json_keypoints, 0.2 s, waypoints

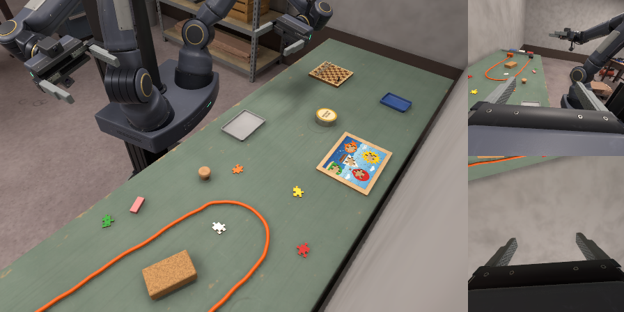R 210 -419 314, 99 -10 -7, 11 98 16, 110. L 415 50 235, -35 -93 -7, -93 34 10, 110. Base. Camera 691 -751 638, -30 61 -73, 89 45 1
{"right": {"points": [91.2, -407.5, 322.4, 203.4, -482.8, 303.3, 217.2, -355.3, 324.6]}, "left": {"points": [456.8, 162.2, 243.8, 354.2, 72.3, 241.7, 475.8, 27.9, 229.2]}, "base": [0.0, 0.0, 0.000]}

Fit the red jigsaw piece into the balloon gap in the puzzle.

{"right": {"points": [90.9, -407.6, 322.1, 203.1, -482.8, 302.9, 216.9, -355.3, 324.3]}, "left": {"points": [456.4, 162.2, 244.2, 353.8, 72.2, 242.1, 475.4, 27.8, 229.6]}}
